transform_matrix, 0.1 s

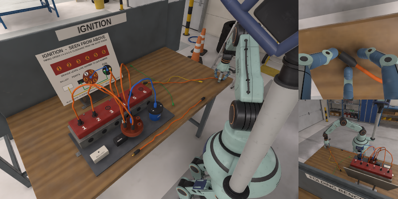R 210 -565 858, -4 -4 -100, 76 65 -5, 40, tips 0 -30 146, 23 14 147, -24 14 148. Base. Camera 31 580 1621, 43 -58 -69, -80 -60 1
matrix: -0.646 0.762 -0.038 0.210 0.763 0.645 -0.038 -0.565 -0.004 -0.054 -0.999 0.858; gripper: 0.040; thumb: 0.000 -0.030 0.146; index: 0.023 0.014 0.147; middle: -0.024 0.014 0.148
base: 0.000 0.000 0.000

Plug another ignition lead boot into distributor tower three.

matrix: -0.646 0.762 -0.037 0.210 0.763 0.645 -0.036 -0.565 -0.004 -0.051 -0.999 0.857; gripper: 0.036; thumb: 0.000 -0.030 0.147; index: 0.020 0.012 0.148; middle: -0.020 0.012 0.149
